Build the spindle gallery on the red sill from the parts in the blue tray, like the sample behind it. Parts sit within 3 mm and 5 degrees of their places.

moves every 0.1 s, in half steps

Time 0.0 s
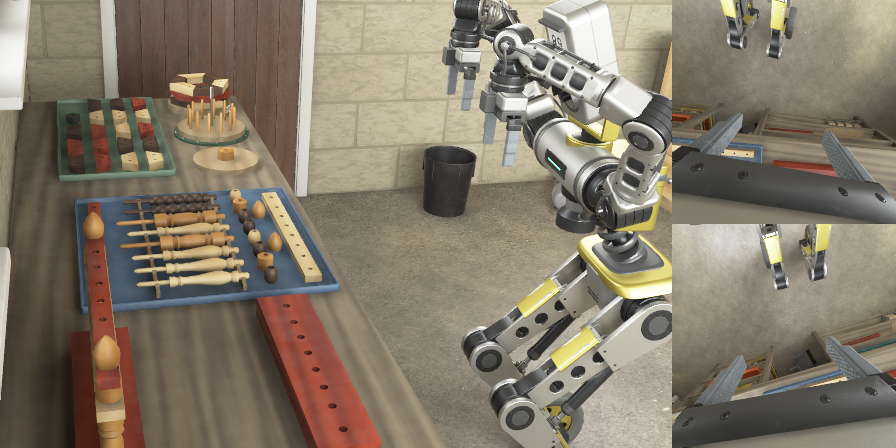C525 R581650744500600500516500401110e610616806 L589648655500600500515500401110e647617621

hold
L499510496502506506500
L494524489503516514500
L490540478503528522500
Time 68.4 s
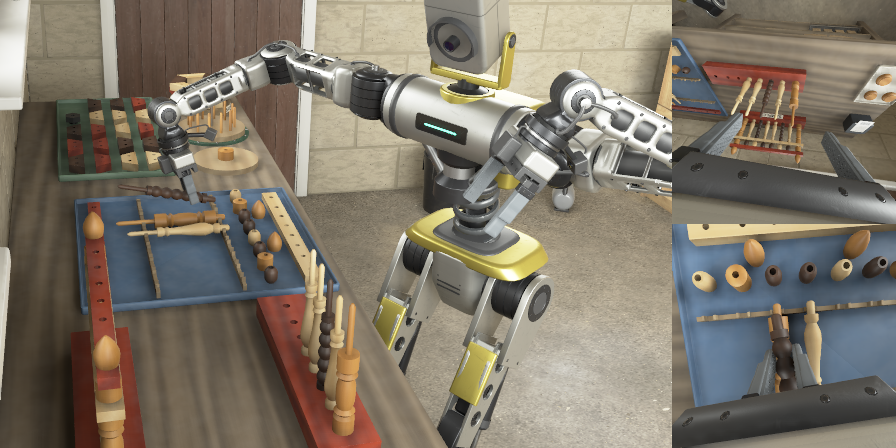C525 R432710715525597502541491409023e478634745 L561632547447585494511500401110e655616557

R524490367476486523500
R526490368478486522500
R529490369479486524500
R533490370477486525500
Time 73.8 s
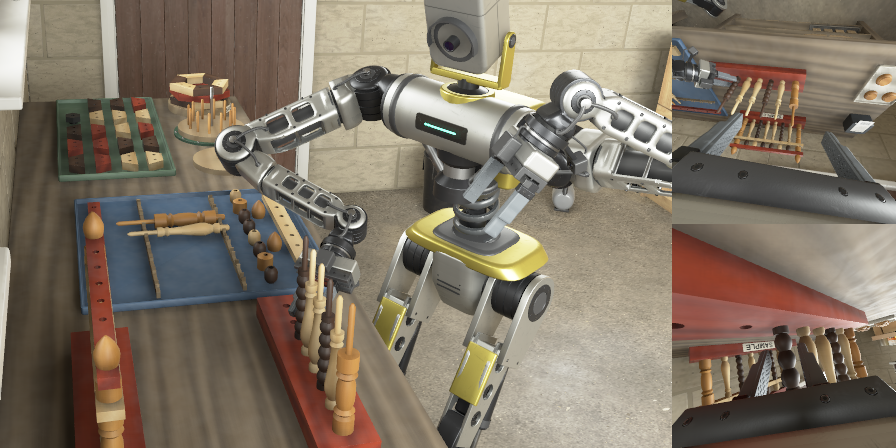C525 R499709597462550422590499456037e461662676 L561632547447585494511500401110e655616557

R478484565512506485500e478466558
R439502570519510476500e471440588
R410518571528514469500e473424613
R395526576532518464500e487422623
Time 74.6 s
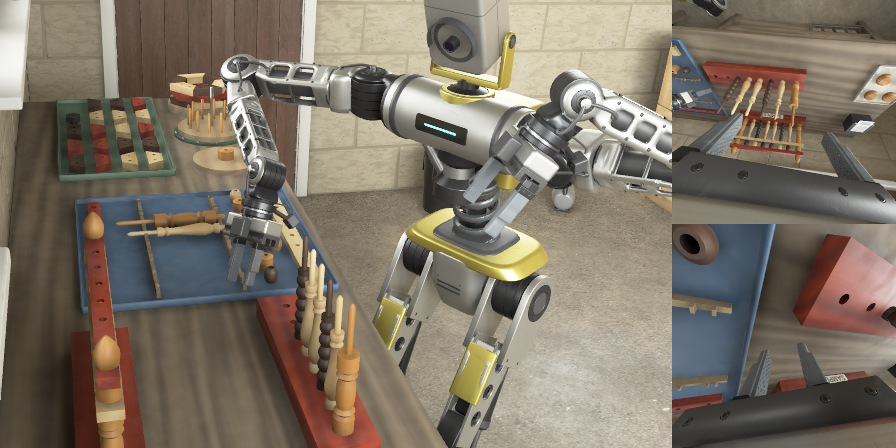C525 R465713633483589458572482433037e459636718 L561632547447585494511500401110e655616557

R437502623535522460504
R445500629535522460500
R450496631535520460500
R457494633536518462500
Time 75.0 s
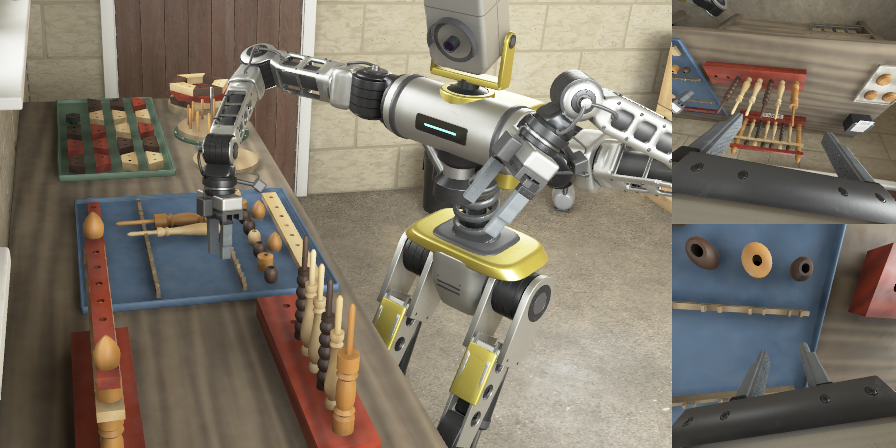C525 R453712660505598481555481419041e468633734 L561632547447585494511500401110e655616557

R462494636536518462500
R463494638536520462500
R463494638538520462500
R465492637538520462500
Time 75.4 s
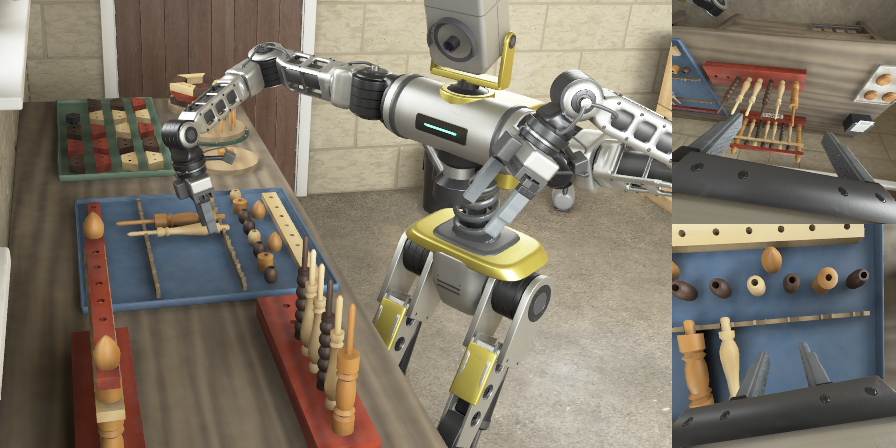C525 R445711688531595502538490408041e472633739 L561632547447585494511500401110e655616557

R468494629534518465500
R475504600527512474500
R485516567519508483500
R493514534514504491500
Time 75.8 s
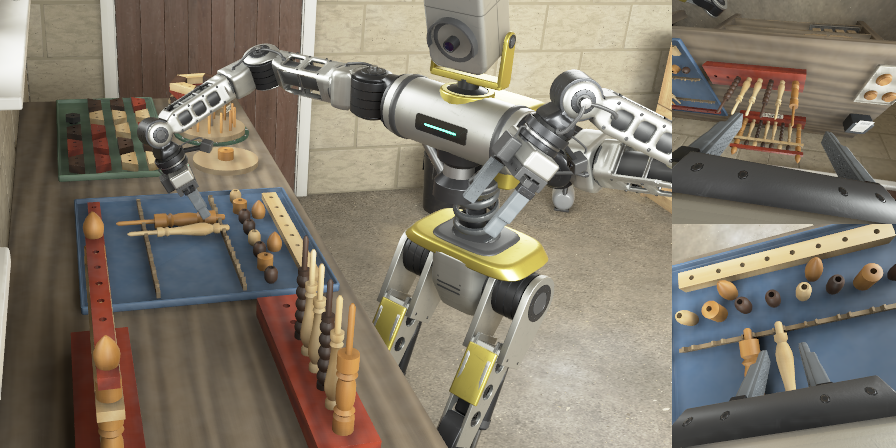C525 R440712707547587513528499404041e469634736 L561632547447585494511500401110e655616557

hold
R501500502
hold
hold
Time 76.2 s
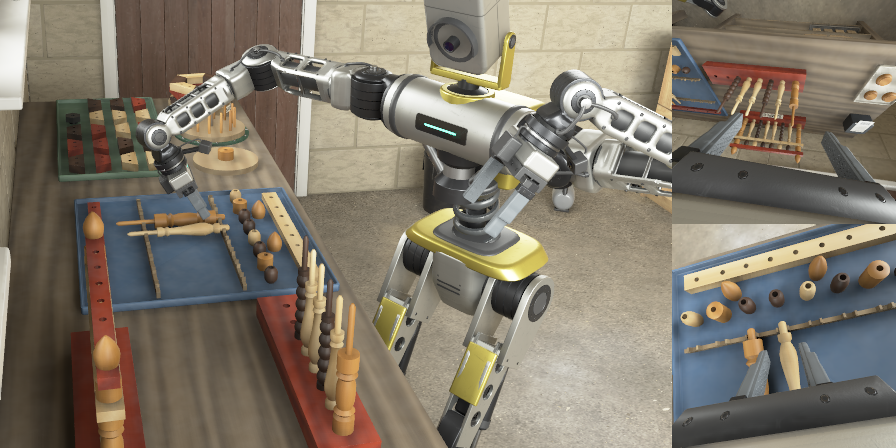C525 R440712707548587514528500404041e469634735 L561632547447585494511500401110e655616557

R502522499
R502542499499500498500
R502552499
R501550497
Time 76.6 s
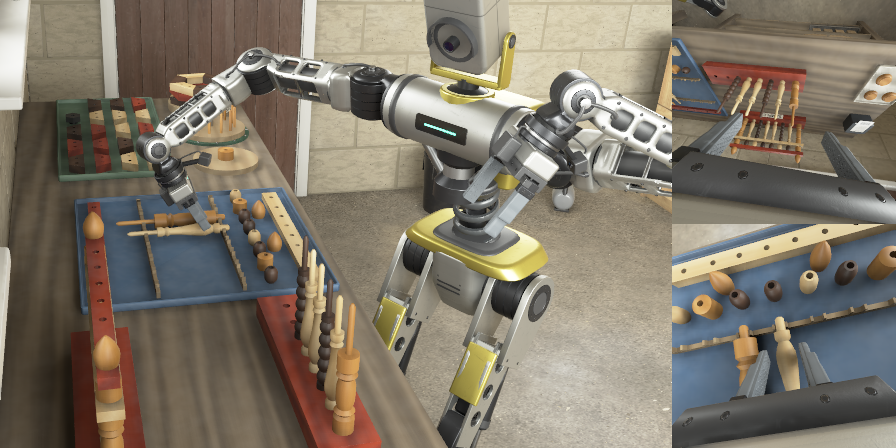C525 R440722707549586514528500404041e466636731 L561632547447585494511500401110e655616557

R500538500
R500522500
R500508500
hold
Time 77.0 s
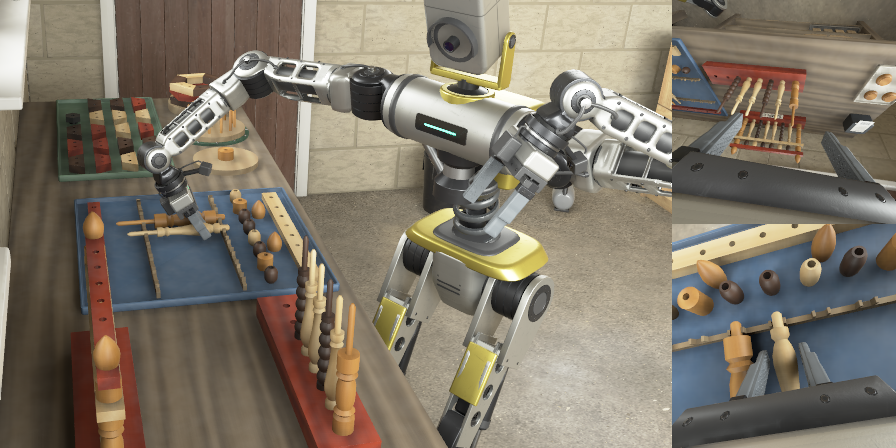C525 R440725707549586514528500404041e465637730 L561632547447585494511500401110e655616557

hold
R500500500500500500460
hold
hold
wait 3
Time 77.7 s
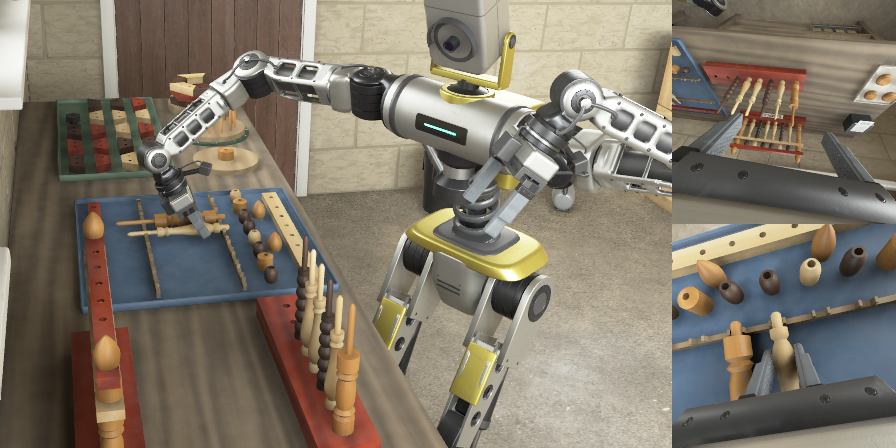C525 R440725707548586514528500404028e465637730 L561632547447585494511500401110e655616557

R500482500
R501462496499498503500
R502446476494494506500
R508444449489490510500
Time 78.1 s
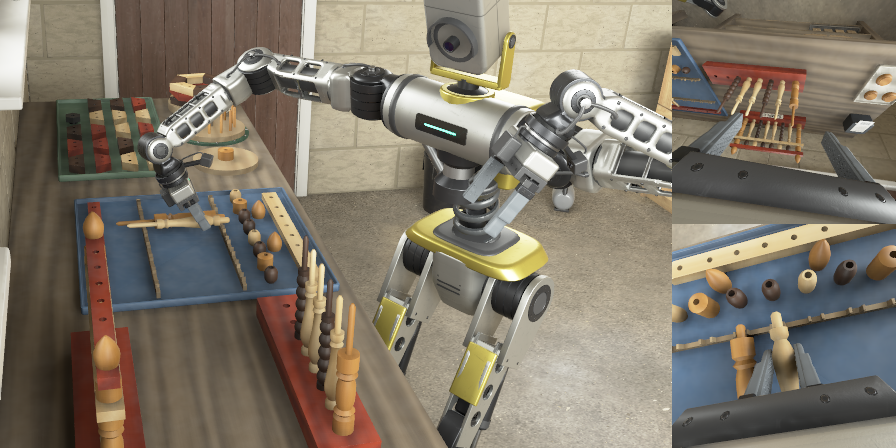C525 R441718705546588513530499405028e468635733 L561632547447585494511500401110e655616557

R514456413482484515500
R520472385476480521500
R524480373472476524500
R525482371469476526500
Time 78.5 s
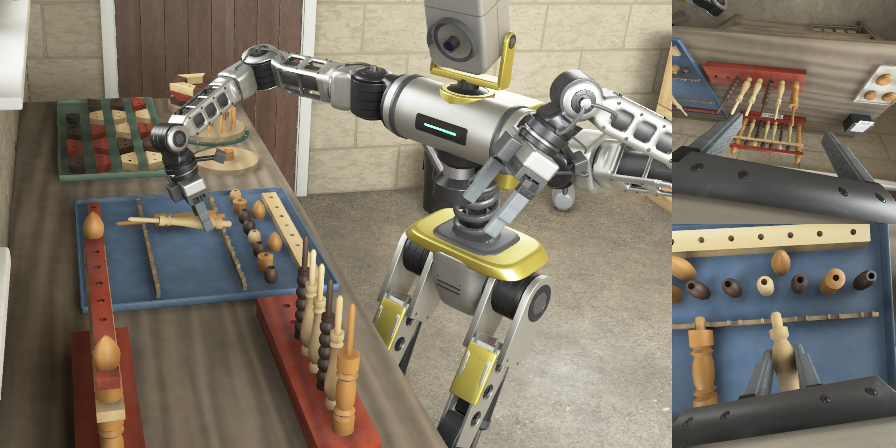C525 R444711683532595505544490411028e468634734 L561632547447585494511500401110e655616557

R527484370469476526500
R532484371469474526500
R534484372469474526500e479496469
R537484373467474528500e474494462
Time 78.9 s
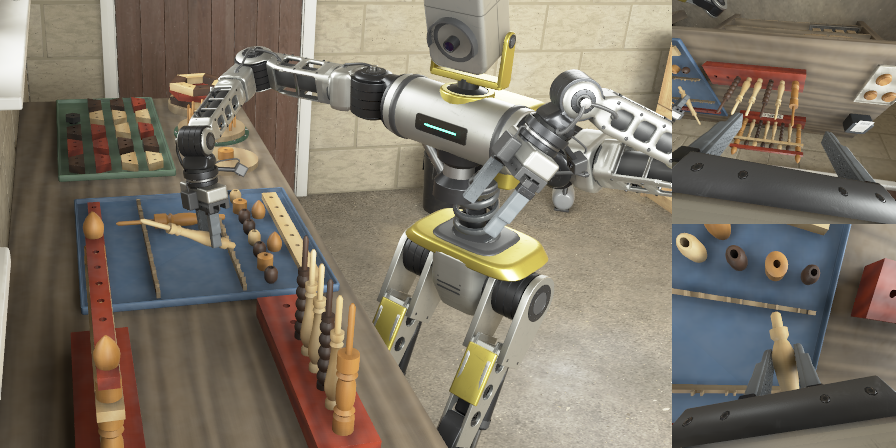C525 R451707656514598487563481425028e465634729 L561632547447585494511500401110e655616557

R541484374466472529500e477496457
R545486374464472529500e477500457
R551486379462472530500
R556488386462470530500
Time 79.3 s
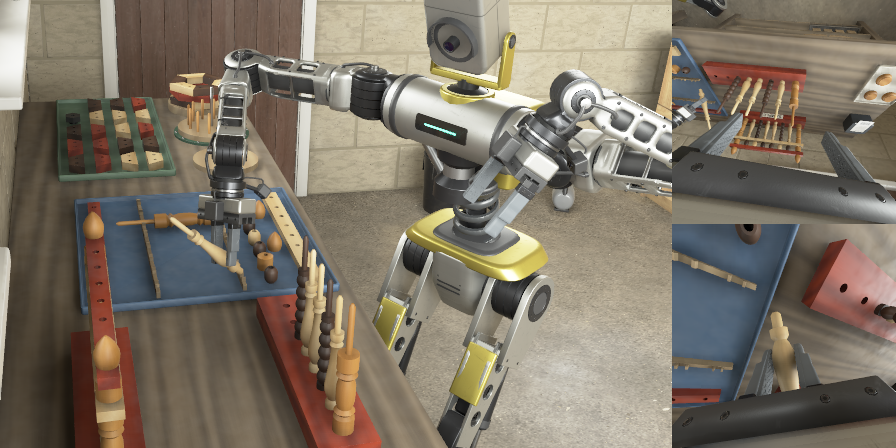C525 R460704629497593463581480445028e460633719 L561632547447585494511500401110e655616557

R563488400460470531500
R571488416457470530500
R581488434457472530500
R586488449457472530500
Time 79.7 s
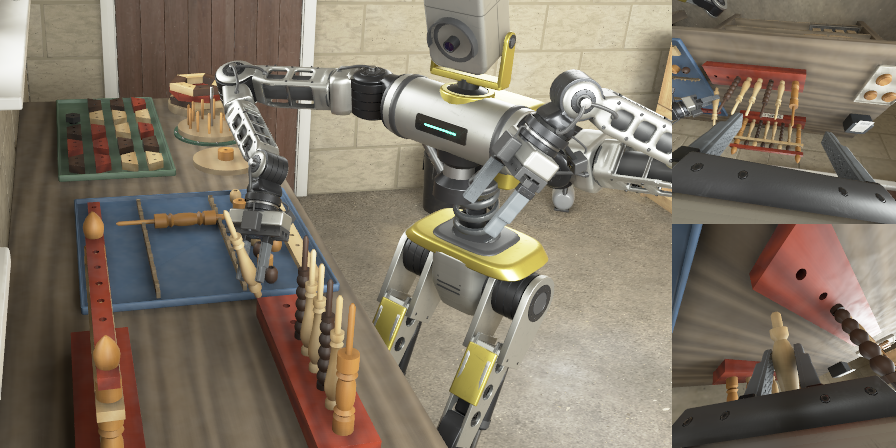C525 R476701611490576436594487469028e457639711 L561632547447585494511500401110e655616557

R589488463457474528500
R583492471458476525500e508558487
R561508481470482519500
R535524490483490512500
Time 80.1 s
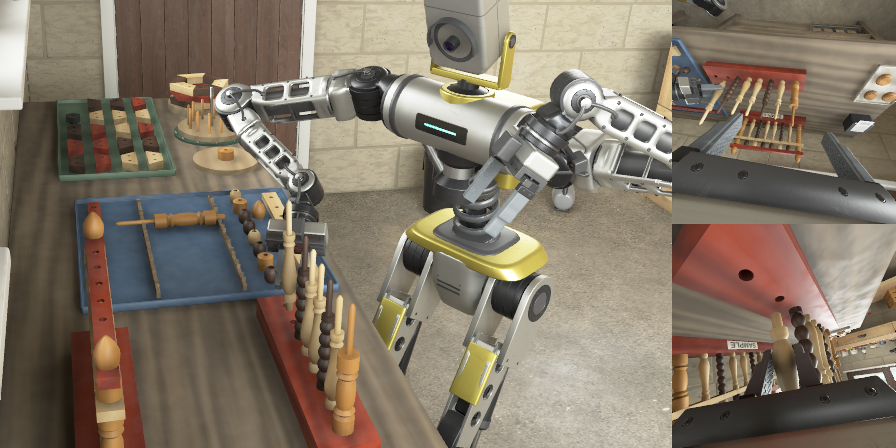C525 R493701604491553416599498489028e459653707 L561632547447585494511500401110e655616557

R513522495
R502510499496498501500
R500502500
hold
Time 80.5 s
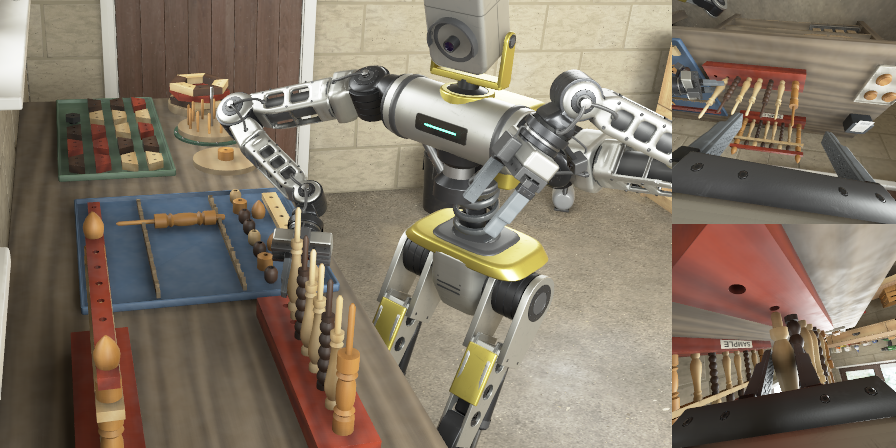C525 R494704604492550414599499490028e459654707 L561632547447585494511500401110e655616557

hold
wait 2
R500504500501500502500
R500510500
R500514500
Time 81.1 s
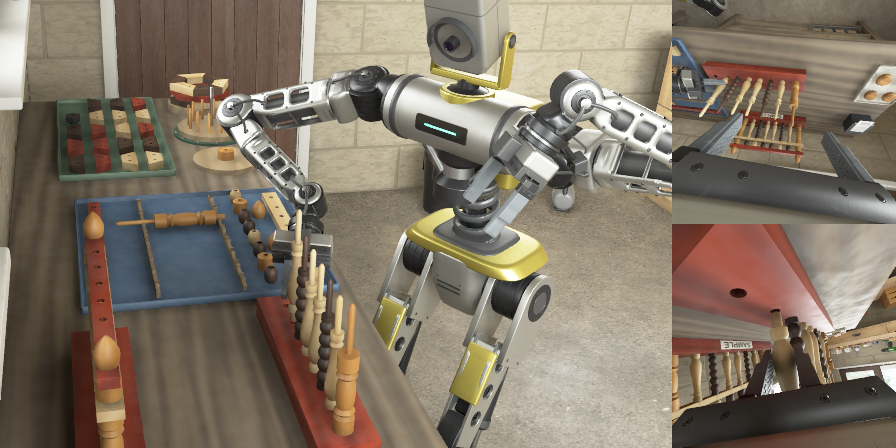C525 R494705604491551414599500490028e459655707 L561632547447585494511500401110e655616557

R500514500
R500518500
R500522500
R500522500
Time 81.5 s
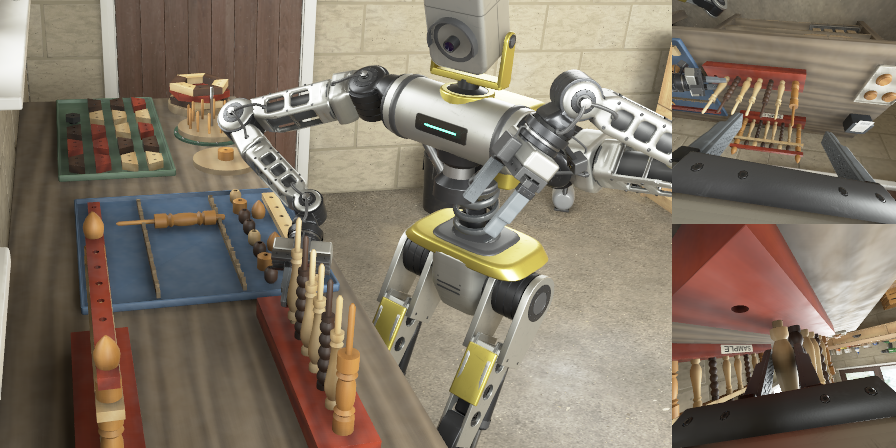C525 R494709604491551414599500490028e460657707 L561632547447585494511500401110e655616557

R500520500
R500512500
hold
hold
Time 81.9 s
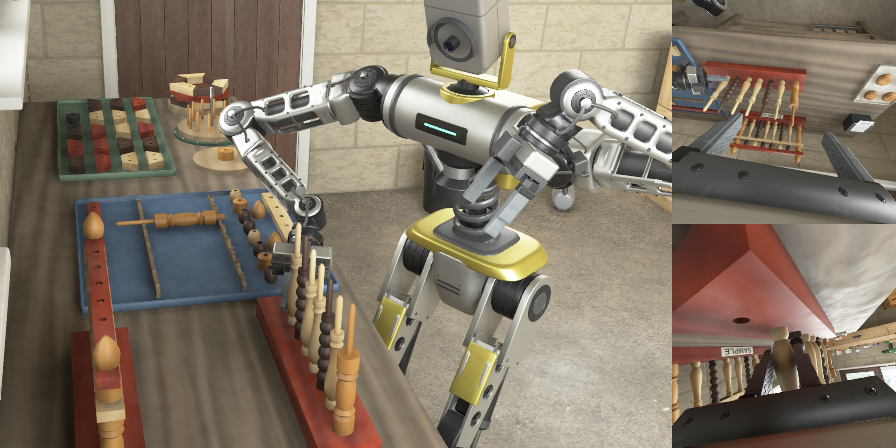C525 R494711604491550414599500490028e461659707 L561632547447585494511500401110e655616557

R500502500502500499514
hold
R500500500
hold
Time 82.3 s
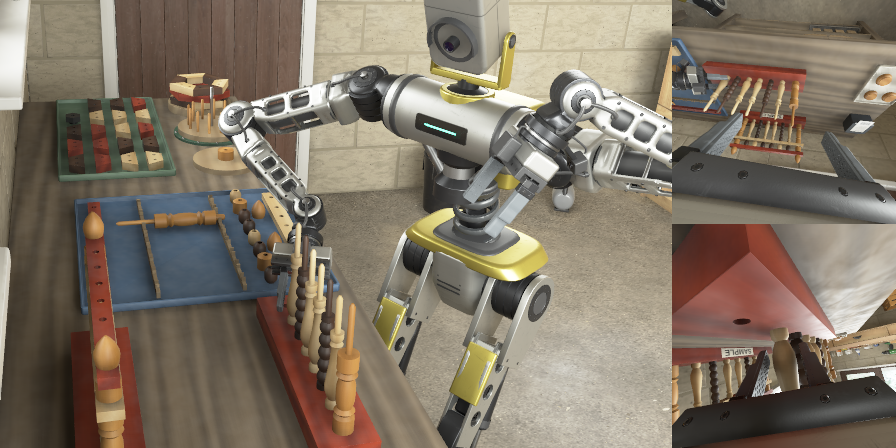C525 R494711604491551415599500490042e461658706 L561632547447585494511500401110e655616557

hold
hold
R502488518
R501476540
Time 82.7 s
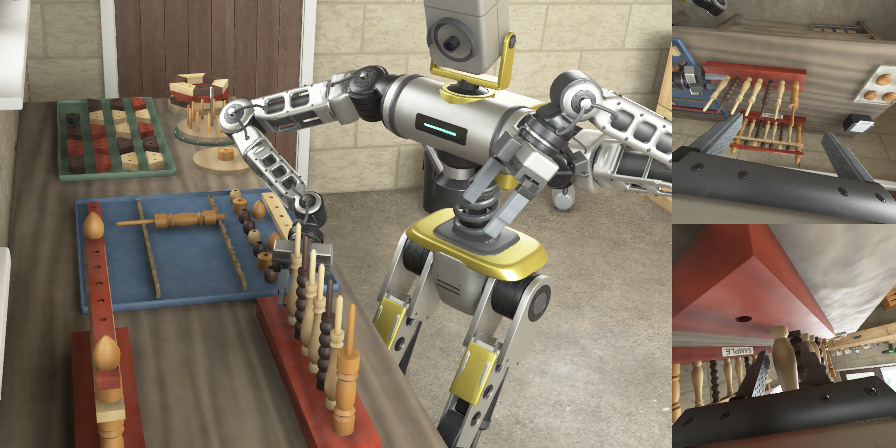C525 R495709606491551415599500490042e461658708 L561632547447585494511500401110e655616557

R485478554502506499500
R462488555503514497500
R428504548504524494500e509462552
R398520542507532491500
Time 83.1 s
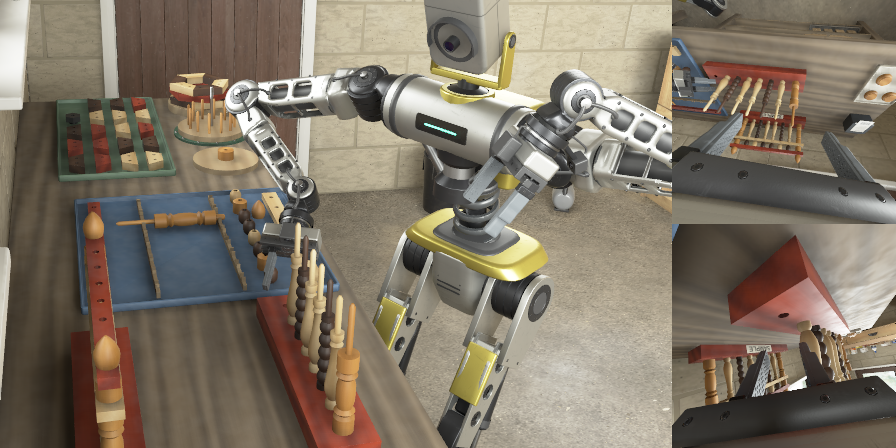C525 R484708617482554418597498477042e463651720 L561632547447585494511500401110e655616557

R379530542511538490500
R376532551516542486500
R386526569523544481500
R405518586528544478500
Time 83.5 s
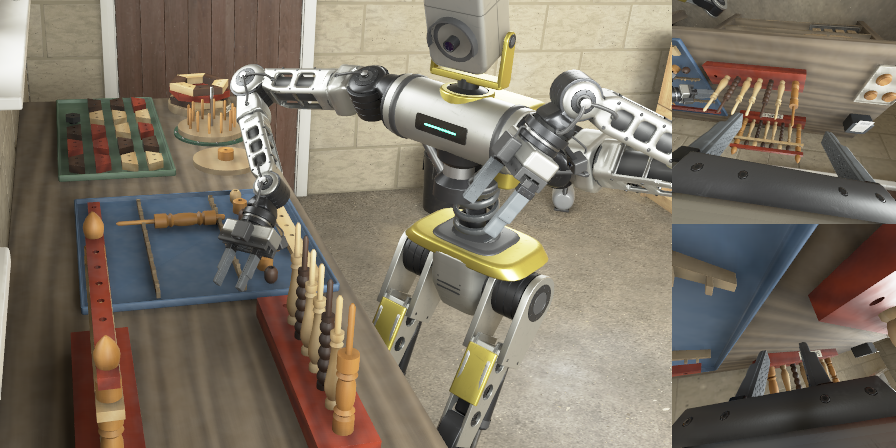C525 R459714630466567434585492448042e465644727 L561632547447585494511500401110e655616557

R429508601533542474500
R449500609538538470503
R462496617538532464500
R468496623537528460500
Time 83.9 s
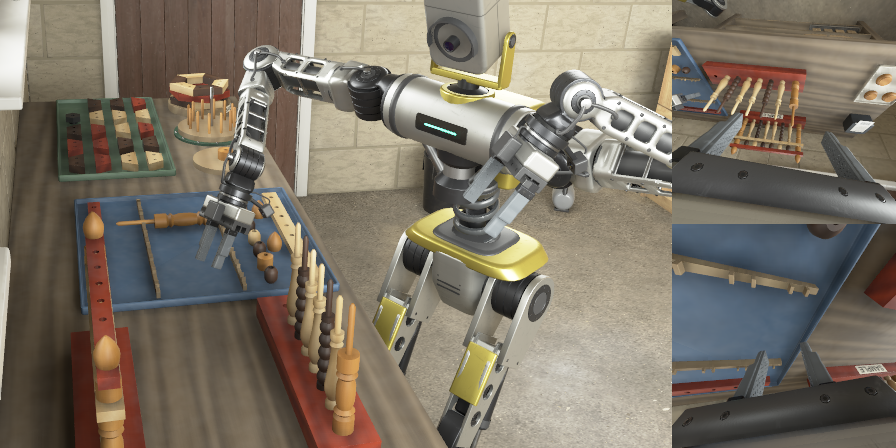C525 R448714654471589464566491426045e470635737 L561632547447585494511500401110e655616557

R475494629536526458500
R477492631535524454500
R481492634532522453500
R481492636532520451500e514496516
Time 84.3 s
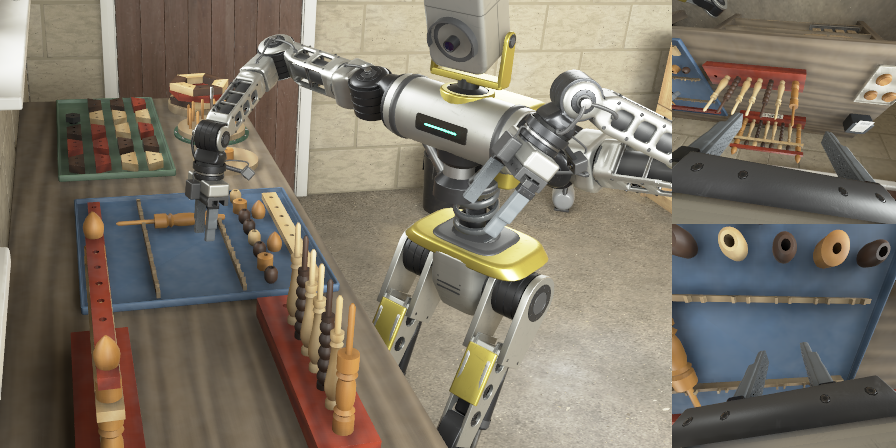C525 R443712682498599490550492413045e477630744 L561632547447585494511500401110e655616557

R484492637531520449500e504502507
R483490635529520450500e494506496
R483490635530518452500
R485494628529516454500
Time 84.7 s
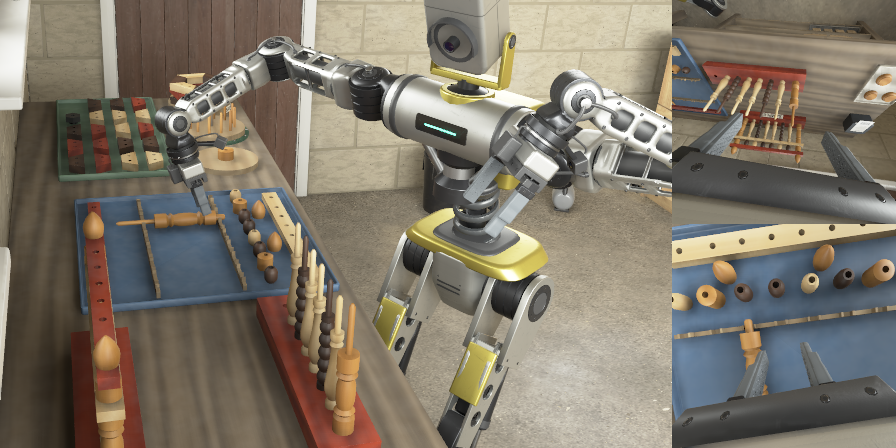C525 R439710710534594508535495406045e477631744 L561632547447585494511500401110e655616557

R489504597524514464500
R492514564517510477500
R498514532511504488500
R499506511
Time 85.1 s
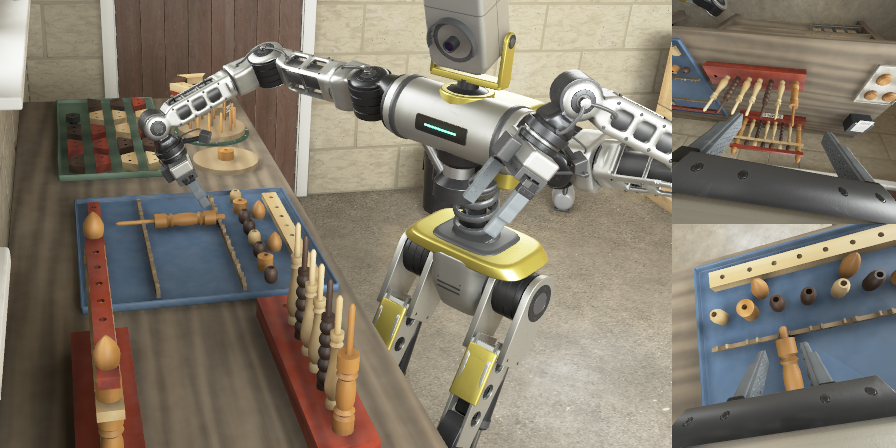C525 R438712722548586514528500404045e472634739 L561632547447585494511500401110e655616557

hold
hold
hold
R500522500
R501544497
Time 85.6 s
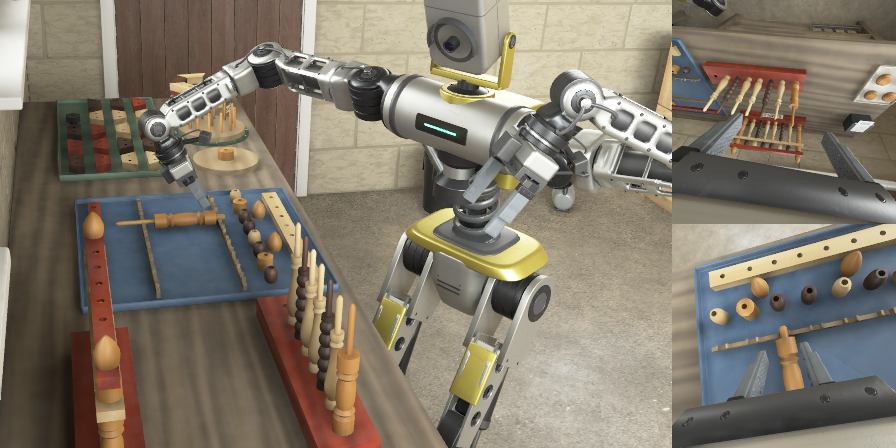C525 R438713722548587514529500404045e472634739 L561632547447585494511500401110e655616557

R501556497
R500554500
R500538500499502503500
R500522500
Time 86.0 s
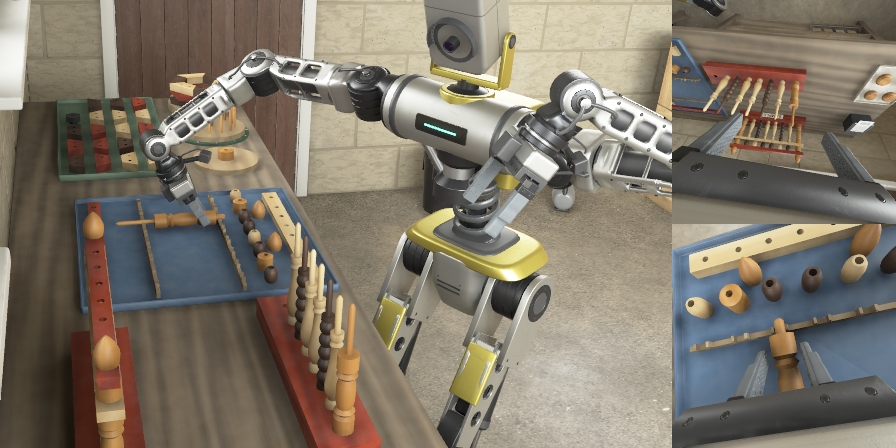C525 R438724722548587514528500404045e469637735 L561632547447585494511500401110e655616557

R500510500500500500500
hold
hold
hold
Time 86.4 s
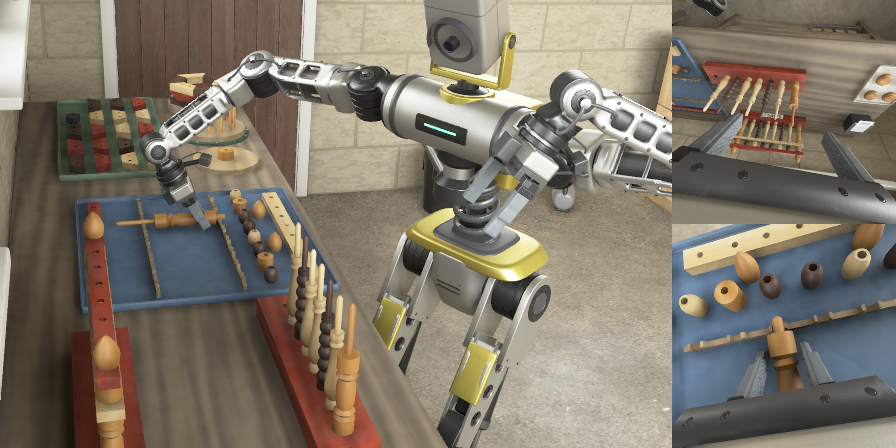C525 R438725722548587514528500404045e468638734 L561632547447585494511500401110e655616557

R500498500500500500460
R500500500500500500460
R500500500500500500467
hold
R500500500
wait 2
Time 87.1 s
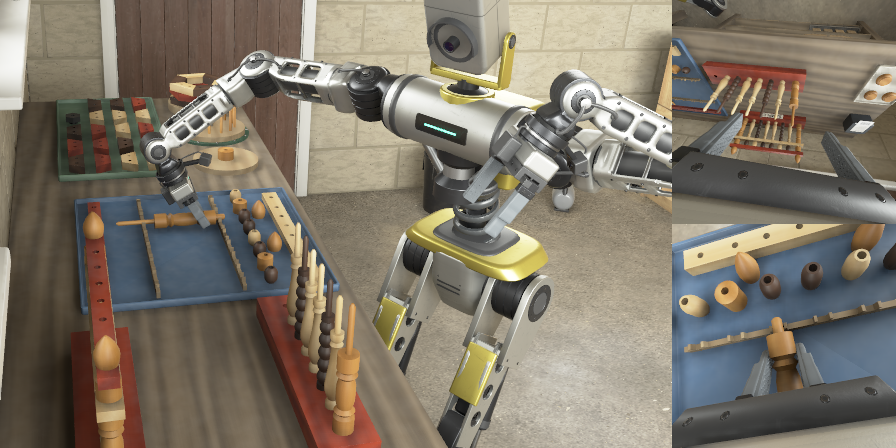C525 R438725722548587514528500404033e469638734 L561632547447585494511500401110e655616557

R500480500
R501462497499500503500
R502448482496498506500
R505448460493494509500
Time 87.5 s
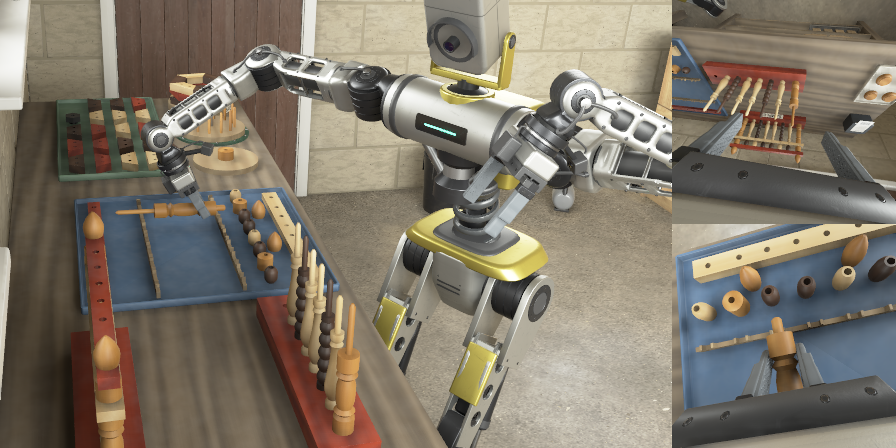C525 R438717719545588513529499404033e471635738 L561632547447585494511500401110e655616557

R509460421483486519500
R514474387476480527500
R517482371472478531500
R520484368471478533500
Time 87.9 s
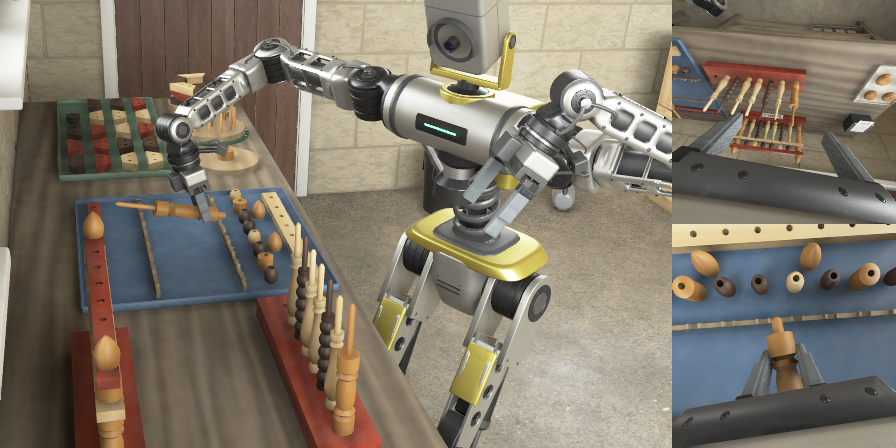C525 R441711696526597503544491411033e475632742 L561632547447585494511500401110e655616557

R522486368469478534500
R524486367467478534500
R528488368467476534500
R533488368467476534500
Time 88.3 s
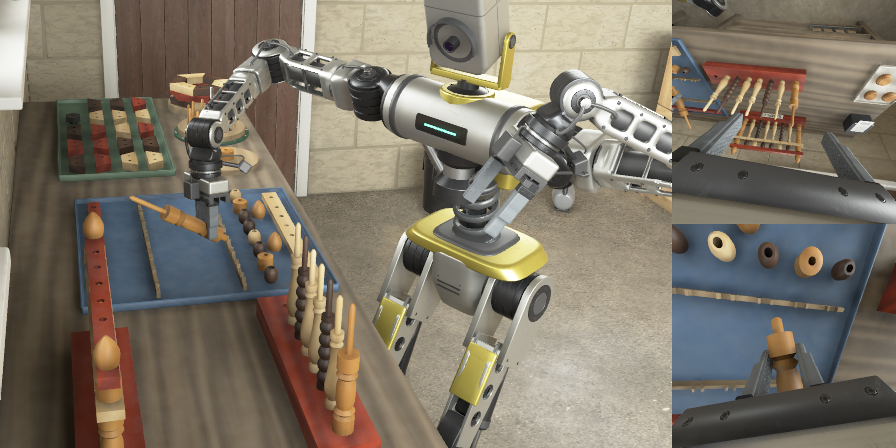C525 R447709668501598483561485422033e474632741 L561632547447585494511500401110e655616557

R537488369467474534500
R540490372466474535500
R546490376464472536500
R554492382464470536500e469520458
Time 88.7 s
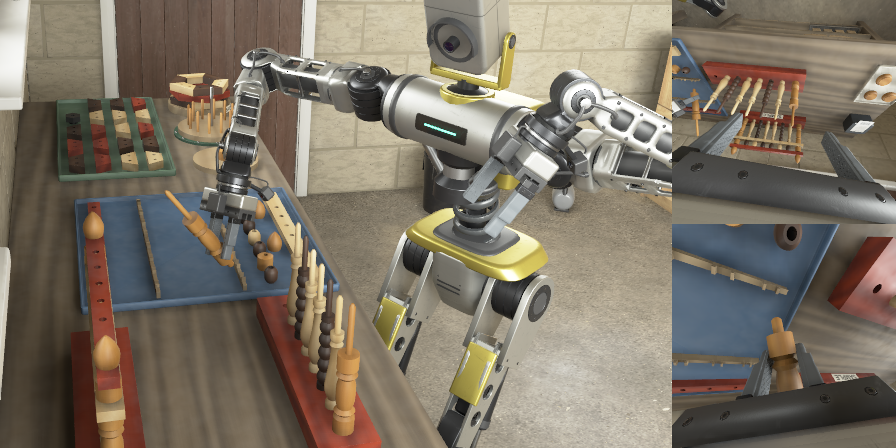C525 R456706641483589457579486440033e469636735 L561632547447585494511500401110e655616557

R565490393463468534500e472520457
R572486409462466532500
R581488434465464527500
R587486451465464522500
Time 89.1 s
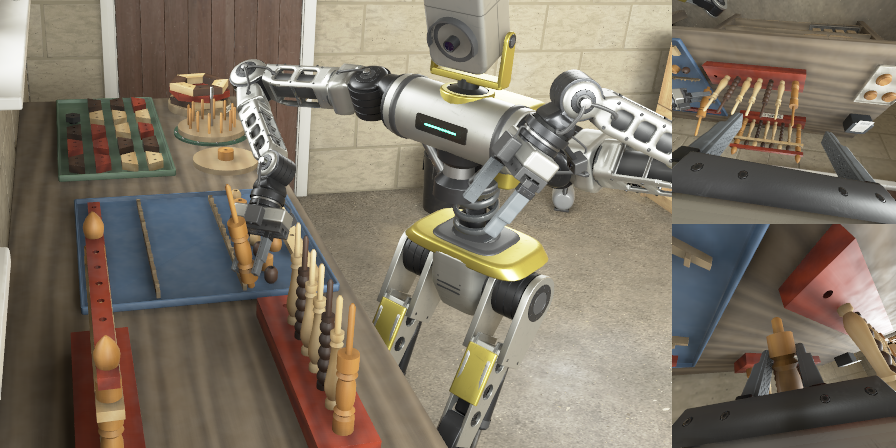C525 R472704623480569431593492465033e464641727 L561632547447585494511500401110e655616557

R593484464465462521500
R595488474467462520500
R569506485475472515500
R537522491486484509500
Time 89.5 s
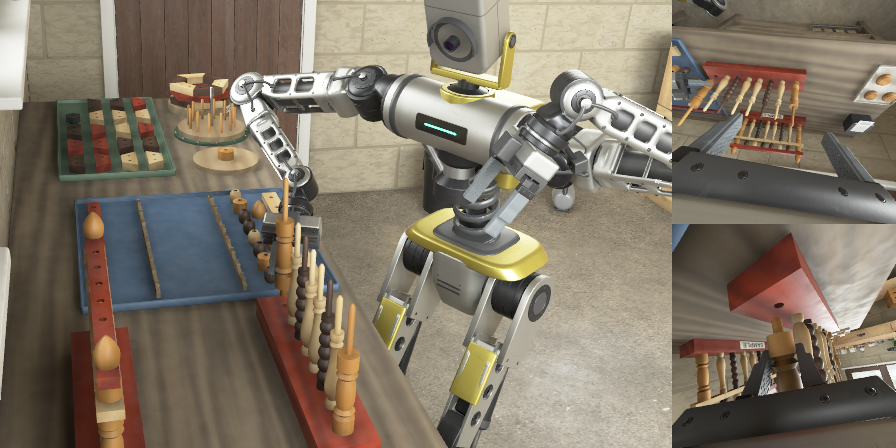C525 R489703618490552415599499488033e465648726 L561632547447585494511500401110e655616557

R513520495493494504500
R506508498
R500502500
hold
hold
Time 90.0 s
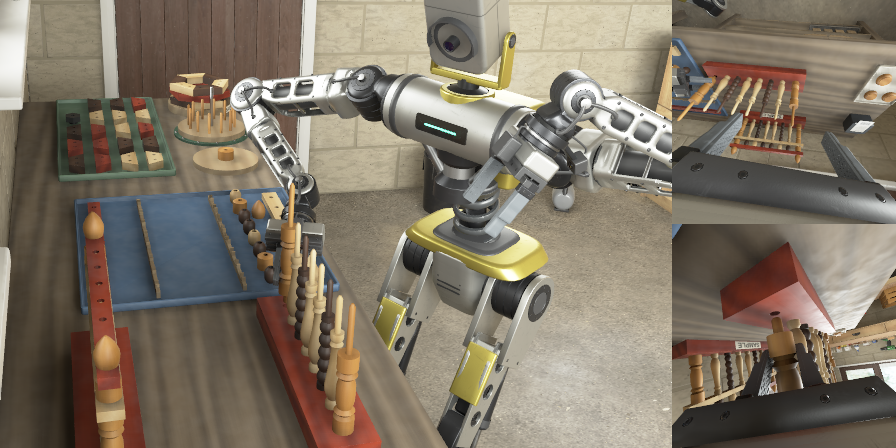C525 R490705618491550414599500489033e465651725 L561632547447585494511500401110e655616557

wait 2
R500506500
R500510500
R500514500
R500514500
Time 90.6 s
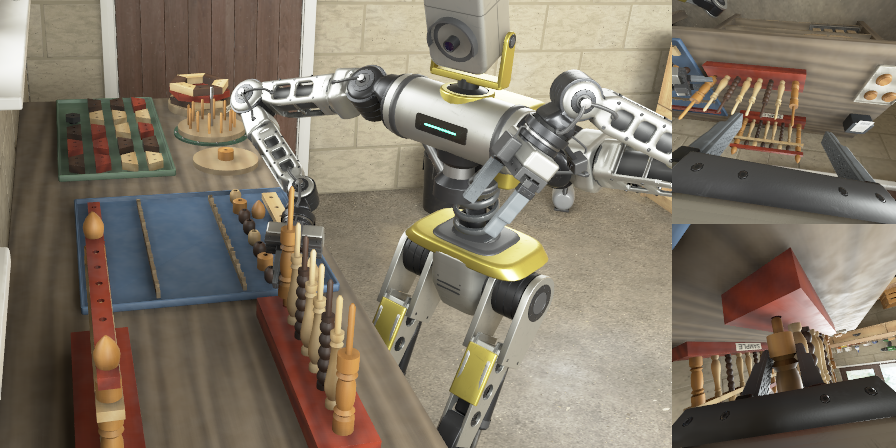C525 R490707618491550414599500489033e465652724 L561632547447585494511500401110e655616557

R500518500
R500522500e496506495
R500522500e498508494
R498520501e501508496
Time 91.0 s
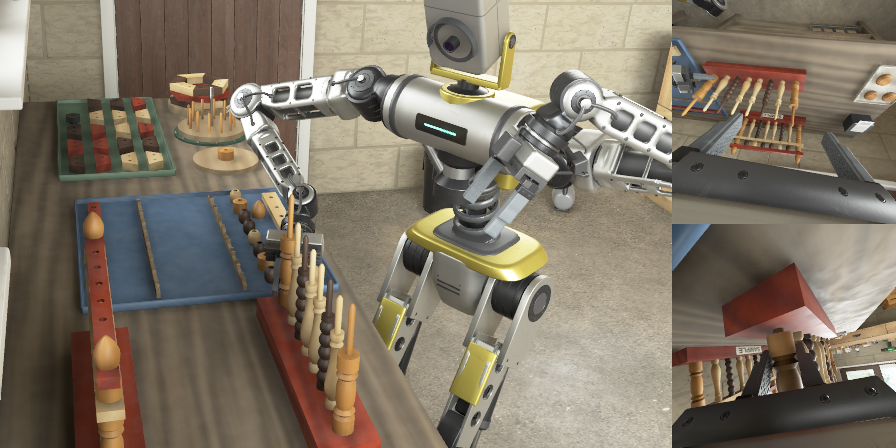C525 R490712618491550414599500490033e465653723 L561632547447585494511500401110e655616557

Re502506499
R500504500
hold
hold
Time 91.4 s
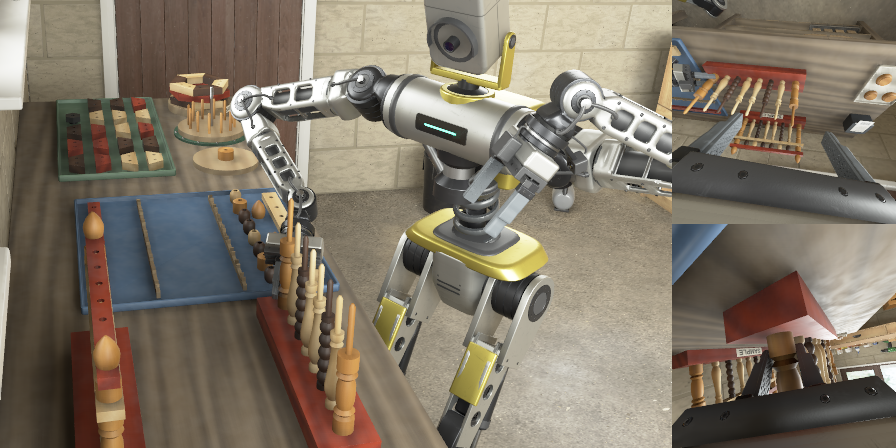C525 R490713618491550414599500489033e465654723 L561632547447585494511500401110e655616557

R500502500500498500514
hold
hold
hold
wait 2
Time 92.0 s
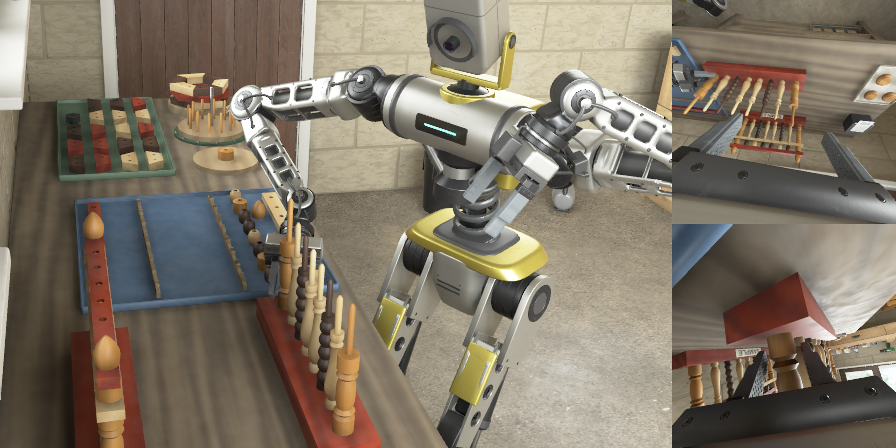C525 R490713618492550414600500490047e465654723 L561632547447585494511500401110e655616557

R503488520
R502478542501502502500
R488480557510504503500
R470492561519508506500
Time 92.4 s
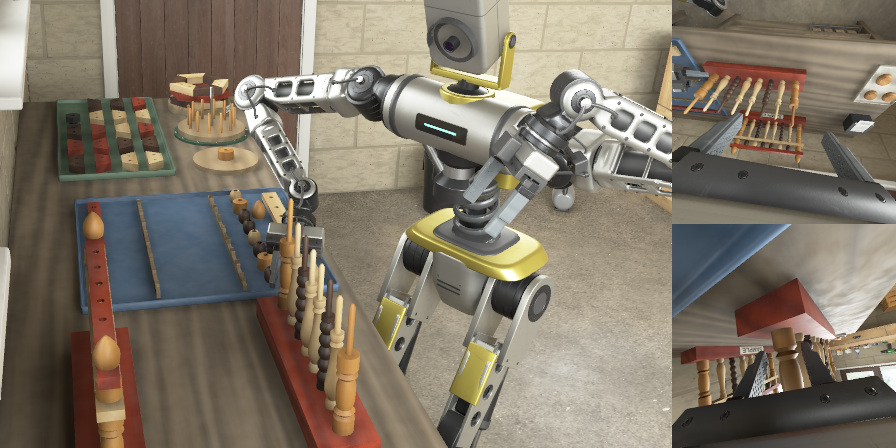C525 R490710625490552415599501489047e467648730 L561632547447585494511500401110e655616557

R447510561533510510500
R434524561544510510500
R443516568542500505500
R458502582537492498500
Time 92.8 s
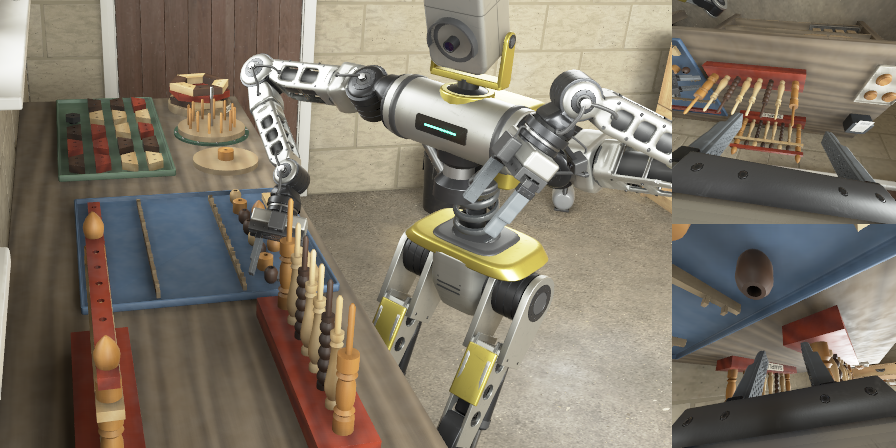C525 R478713639483572433598511486047e470638737 L561632547447585494511500401110e655616557

R470494591532490495500
R482492601529486492500
R494492616528482490500e556408540
R503494626526480491500
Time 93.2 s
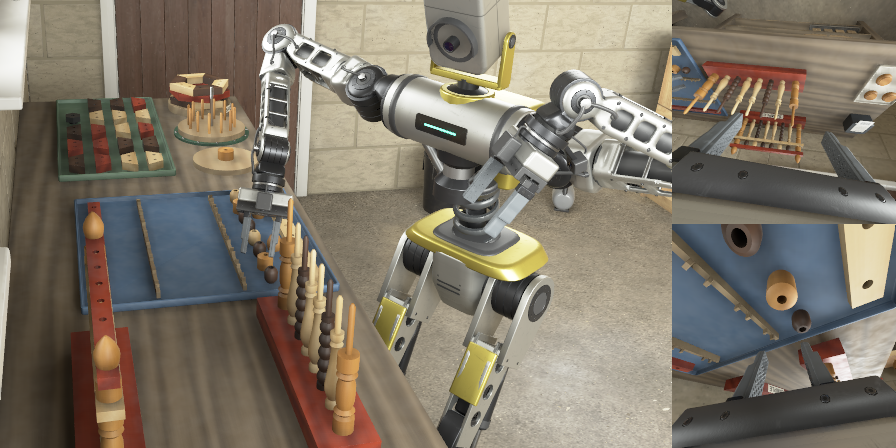C525 R473711661492586449600507498047e482622747 L561632547447585494511500401110e655616557

R515498630525478492500
R524502631525478493500e545404495
R534506634528478497500e544420493
R543510636530478500500e542434492
